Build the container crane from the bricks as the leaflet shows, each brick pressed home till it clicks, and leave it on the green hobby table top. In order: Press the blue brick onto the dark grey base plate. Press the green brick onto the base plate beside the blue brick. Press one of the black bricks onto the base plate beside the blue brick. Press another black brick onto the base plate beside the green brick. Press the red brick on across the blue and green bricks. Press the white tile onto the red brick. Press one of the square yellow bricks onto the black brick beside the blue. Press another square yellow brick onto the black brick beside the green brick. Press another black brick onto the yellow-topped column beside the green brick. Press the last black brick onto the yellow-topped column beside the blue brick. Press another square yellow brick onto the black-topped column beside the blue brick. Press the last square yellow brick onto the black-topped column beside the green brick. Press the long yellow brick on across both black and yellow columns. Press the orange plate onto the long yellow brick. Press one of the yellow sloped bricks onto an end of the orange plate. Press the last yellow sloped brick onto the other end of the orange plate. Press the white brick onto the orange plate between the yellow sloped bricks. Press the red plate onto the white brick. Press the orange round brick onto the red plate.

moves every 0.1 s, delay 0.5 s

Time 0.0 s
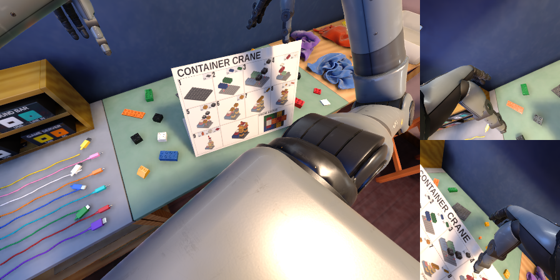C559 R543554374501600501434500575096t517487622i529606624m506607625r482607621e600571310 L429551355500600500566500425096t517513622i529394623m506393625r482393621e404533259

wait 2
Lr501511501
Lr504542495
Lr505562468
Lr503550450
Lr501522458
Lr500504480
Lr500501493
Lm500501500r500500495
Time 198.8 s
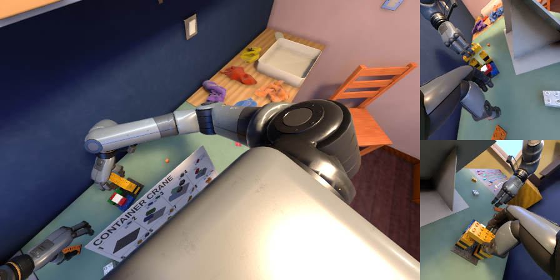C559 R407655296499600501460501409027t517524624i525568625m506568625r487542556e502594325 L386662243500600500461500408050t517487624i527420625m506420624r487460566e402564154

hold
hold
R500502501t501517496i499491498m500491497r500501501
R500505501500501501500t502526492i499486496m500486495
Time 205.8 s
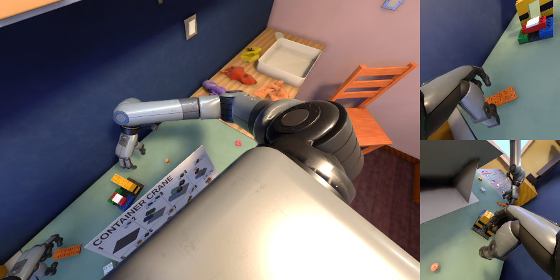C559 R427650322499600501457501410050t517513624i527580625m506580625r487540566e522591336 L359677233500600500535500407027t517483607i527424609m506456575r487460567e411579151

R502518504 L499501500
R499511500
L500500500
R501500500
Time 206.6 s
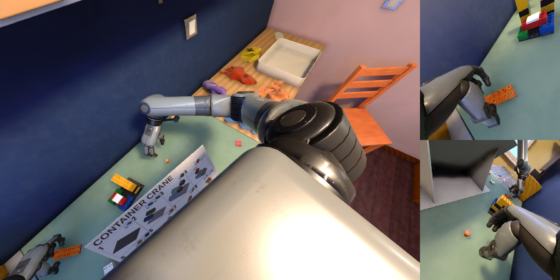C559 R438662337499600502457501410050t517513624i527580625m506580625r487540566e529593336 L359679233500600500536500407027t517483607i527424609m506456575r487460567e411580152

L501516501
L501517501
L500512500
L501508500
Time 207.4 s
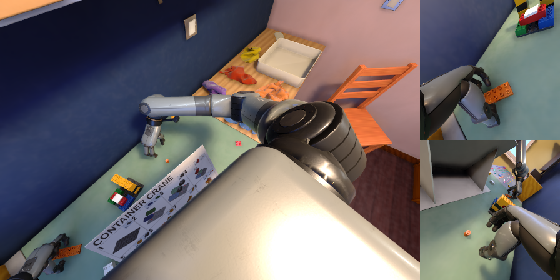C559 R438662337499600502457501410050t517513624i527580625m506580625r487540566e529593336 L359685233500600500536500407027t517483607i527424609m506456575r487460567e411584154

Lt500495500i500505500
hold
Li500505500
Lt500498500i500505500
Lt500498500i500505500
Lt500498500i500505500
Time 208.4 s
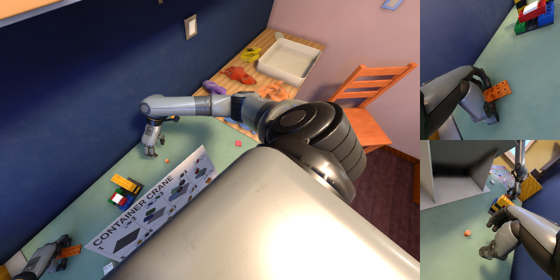C559 R438662337499600502457501410050t517513624i527580625m506580625r487540566e529593336 L359686233500600500535500407018t517478608i526431609m506456575r487460567e411585155

Lt501495499i500504498r500500497
L501499500i500504499m500500497r500500497
L500497500t500497499m500500497r500500497
L500494500m500500497r500500497
L500490500m500500497r500500497
L500488500
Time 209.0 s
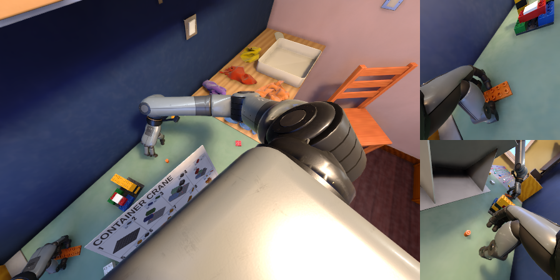C559 R438662337499600502457501410050t517513624i527580625m506580625r487540566e529593336 L359686233500600500536500407015t517476607i526434608m506456573r487460564e411584155

L500491500m500500497r500499498
hold
L500499500
hold
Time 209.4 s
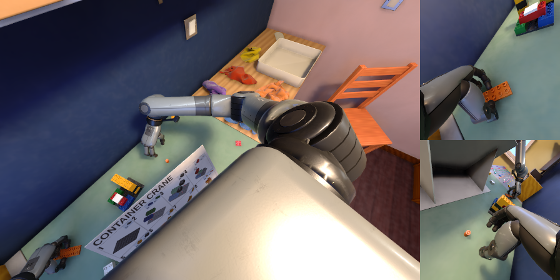C559 R438662337499600502457501410050t517513624i527580625m506580625r487540566e529593336 L359684233500600500535500407014t517475608i526434609m506456569r487460561e412583153

hold
Le504505499
Le511513498
Re499497502 Le517519499
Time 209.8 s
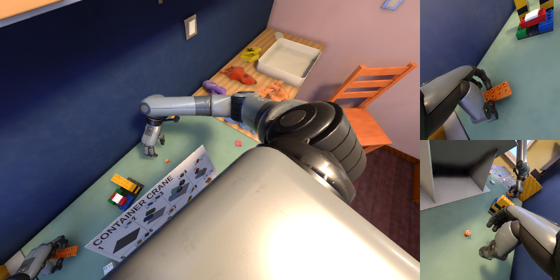C559 R438662337499600502457501410050t517513624i527580625m506580625r487540566e529593336 L359681233500600500535500407014t517475608i526434609m506456566r487459558e411582153

Le520522500
R500500500 Le521523502
hold
L500500499e506506501
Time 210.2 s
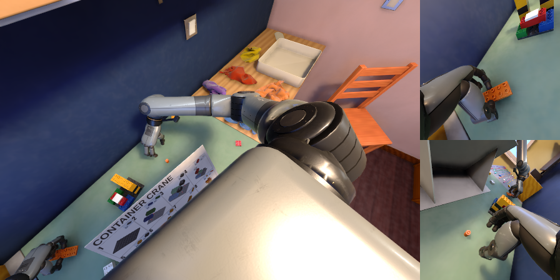C559 R438662337499600502457501410050t517513624i527580625m506580625r487540566e529593336 L359681233500600500535500406014t517475608i526434609m506456566r487459558e414584152

hold
hold
hold
L500492501500505500500
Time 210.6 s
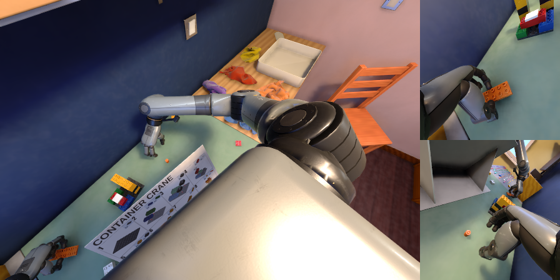C559 R438662337499600502457501410050t517513624i527580625m506580625r487540566e529592337 L359681233500600500535500406014t517475608i526434609m506456566r487459558e421592153

L501482501500510500500
L500474501500515500500
L500468500500518500500
L499460501500520500500
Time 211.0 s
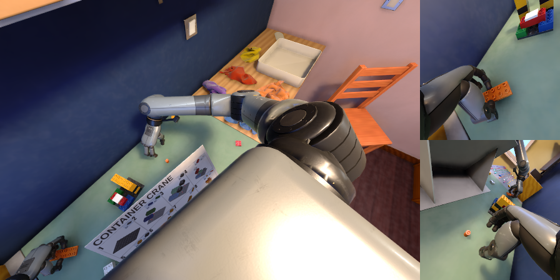C559 R438662337499600502457501410050t517513624i527580625m506580625r487540566e529592337 L359681233500600500535500406014t517475608i526434609m506456566r487459558e422593153

L500455501500520499500
L501452501500520499500
L501452501500519499500
L501452502500519499500
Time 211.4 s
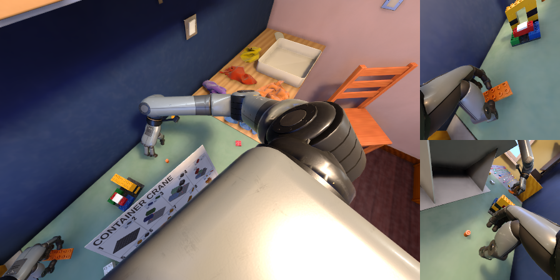C559 R438662337499600502457501410050t517513624i527580625m506580625r487540566e529592337 L359671233499600500516500401014t517475608i526434609m506456566r487459558e415583150

L502452504500520499500
L506454509500520499500
L511460515500520499500
L520476525499519499500
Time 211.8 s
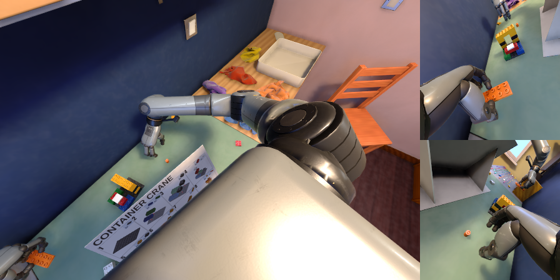C559 R438662337499600502457501410050t517513624i527580625m506580625r487540566e529592337 L360651234499600500487500401014t517475608i526434609m506456566r487459558e410572149

L526491534499519499500
L529499538500520499500
L529500538501520499500
L529500538500519500500
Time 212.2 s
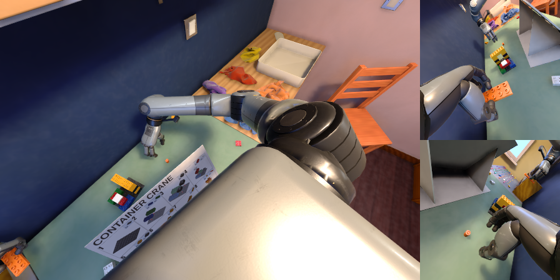C559 R438662337499600502457501410050t517513624i527580625m506580625r487540566e529592337 L363632237500600500458500409014t517475608i526434609m506456566r487459558e406566151

L529500538500519500500
L530500538500519500500
L530500538501519500500
L529500538501519499500
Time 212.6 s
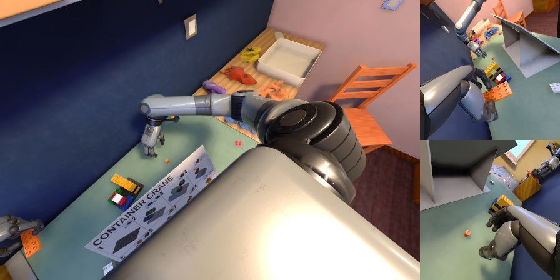C559 R438662337499600502457501410050t517513624i527580625m506580625r487540566e529592337 L374630252500600500434500425014t517475608i526434609m506456566r487459558e399571160

L529500537500519499500
L529500537500519500500
L529500537500519500500
L530502537500519500500
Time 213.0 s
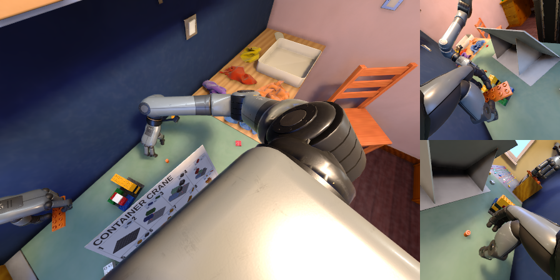C559 R438662337499600502457501410050t517513624i527580625m506580625r487540566e529592337 L387630269500600499415499447014t517475608i526434609m506456566r487459558e393579176

L528507535501519500500
L520521525501519500500
L511534514500519500500
L505538505500519500500
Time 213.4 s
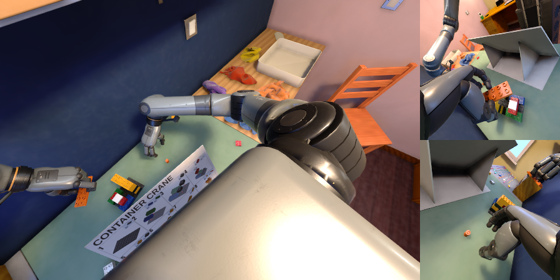C559 R438662337499600502457501410050t517513624i527580625m506580625r487540566e529592337 L400630285500600499404500474014t517475608i526434609m506456566r487459558e390585196

L501535501500519500500
L500528500500516500500
L500522500501512500500
L501516500501507500500
